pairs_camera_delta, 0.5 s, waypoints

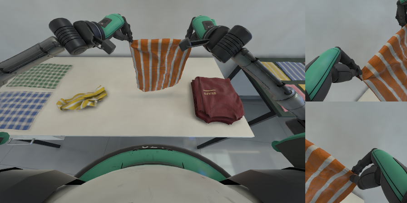R 151 -261 429, -7 -12 99, -8 -99 -12, 0, tips 16 36 124, 22 48 125, 8 49 125, -13 47 122, -28 49 109. L -95 -259 423, 32 -4 94, -40 90 18, 0, tips 10 -50 123, 21 -45 124, 6 -56 129, -13 -47 122, -27 -49 109. Base. Head 0 56. Camera 1422, 0 -54 -84

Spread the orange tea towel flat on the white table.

R: position x=+1 y=-1 z=-6 rotation rx=+0.5 ry=+0.2 rz=+0.5 thumb thumb_x=+4 thumb_y=+35 thumb_z=-18 index index_x=-3 index_y=-19 index_z=-10 middle middle_x=-3 middle_y=-9 middle_z=-5 ring ring_x=+0 ring_y=+0 ring_z=+0 little little_x=+0 little_y=+0 little_z=+0 | L: position x=+0 y=-6 z=-3 rotation rx=+0.4 ry=+0.4 rz=+0.4 thumb thumb_x=+10 thumb_y=-32 thumb_z=-18 index index_x=-2 index_y=+16 index_z=-8 middle middle_x=-1 middle_y=+19 middle_z=-10 ring ring_x=+0 ring_y=+0 ring_z=+0 little little_x=+0 little_y=-1 little_z=+0 | base forward=+0 left=+0 turn_left=+0.0 | head pan=+0.0 tilt=-0.1
